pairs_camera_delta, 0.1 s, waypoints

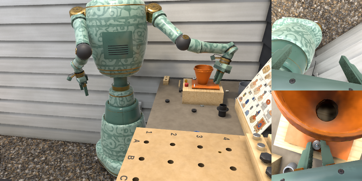R 509 -59 1514, -29 91 29, -29 -38 88, 18. L -372 5 1733, 13 88 45, -47 -34 81, 110. Base. Camera 1395, -4 -92 -39

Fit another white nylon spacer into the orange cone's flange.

R: position x=+0 y=+3 z=+2 rotation rx=-0.4 ry=-0.3 rz=-0.6 grip=-18 | L: position x=+0 y=-1 z=+1 rotation rx=-0.2 ry=+0.1 rz=-0.4 | base forward=+0 left=+0 turn_left=+0.1
